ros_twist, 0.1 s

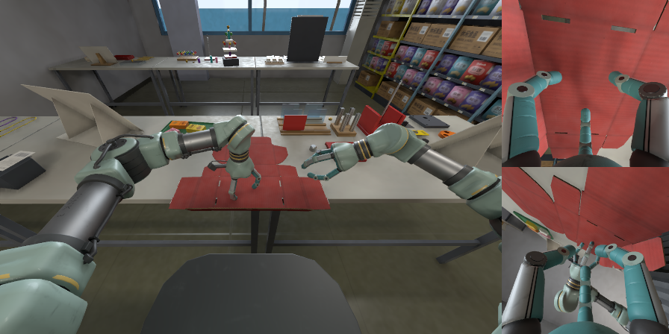R 538 -203 108, 19 78 -60, -98 20 -5, 35, tips 0 -26 147, 22 13 147, -22 13 147. L 517 36 28, 3 1 -100, 80 60 3, 81, tips 0 48 147, 42 -24 147, -42 -24 146. Base. Head 0 42. Camera 109 -2 507, 73 0 -68, 0 -100 0

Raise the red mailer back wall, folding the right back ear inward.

right_twist: {linear: {x: 0.098, y: -0.033, z: -0.033}, angular: {x: 0.05, y: 0.14, z: -0.09}}
right_gripper: {position: 0.036}
right_thumb: {thumb_x: 0.000, thumb_y: 0.000, thumb_z: 0.000}
right_index: {index_x: 0.000, index_y: 0.000, index_z: 0.000}
right_middle: {middle_x: 0.000, middle_y: 0.000, middle_z: 0.000}
left_twist: {linear: {x: -0.012, y: 0.011, z: 0.000}, angular: {x: 0.01, y: 0.05, z: 0.40}}
left_gripper: {position: 0.081}
left_thumb: {thumb_x: 0.000, thumb_y: 0.000, thumb_z: 0.000}
left_index: {index_x: 0.000, index_y: 0.000, index_z: 0.000}
left_middle: {middle_x: 0.000, middle_y: 0.000, middle_z: 0.000}
cmd_vel: {linear: {x: 0.000, y: 0.000}, angular: {z: 0.00}}
head: {pan: 0.00, tilt: 0.00}
